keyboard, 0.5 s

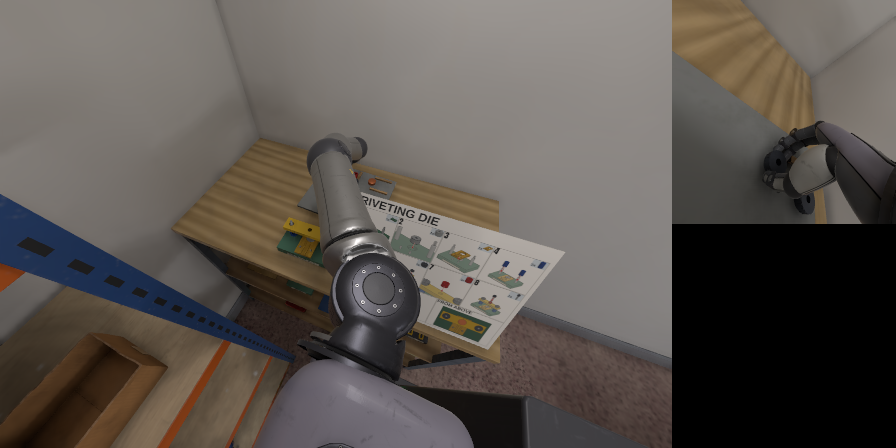R -13 625 657, 0 100 0, -71 0 70, 23, tips 12 21 104, 20 56 105, 5 56 104, -8 34 54. Base. Head -67 55. Camera 649, 0 82 57, 100 0 0

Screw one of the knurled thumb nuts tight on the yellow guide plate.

> a1 r32 s12 q5 x15 thumb 1 2 -1 index 0 -1 0 middle 0 -3 0 ring 0 0 -3
